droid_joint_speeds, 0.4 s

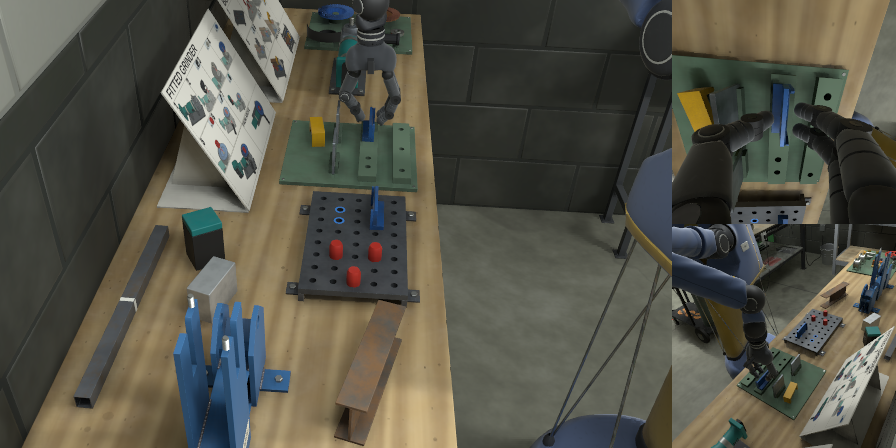R joints 5 113 -28 115 -63 14 -51, 449 -722 68, -5 2 -100, -94 32 6, 25, tips 0 -25 176, 15 23 178, -15 23 178. Torso joints 604. Camera 957 666 868, -24 -76 -61, -96 28 3

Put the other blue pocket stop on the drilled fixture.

[-0.03, -0.04, 0.01, -0.02, 0.00, -0.02, 0.00, 0.92, 0.000, 0.011, 0.000, 0.000, -0.014, 0.000, 0.000, -0.013, 0.000, 0.000]
